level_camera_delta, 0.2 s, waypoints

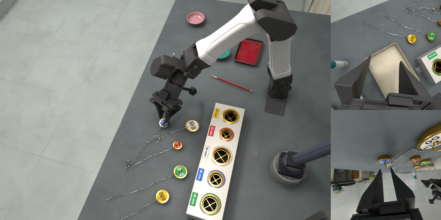R -74 850 478, -47 68 -56, 77 1 -63, 24. L -98 780 48, -38 80 46, 82 6 57, 75. Camera 891, -7 86 51, 100 8 0

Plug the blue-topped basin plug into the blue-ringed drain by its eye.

R502511499500499500497
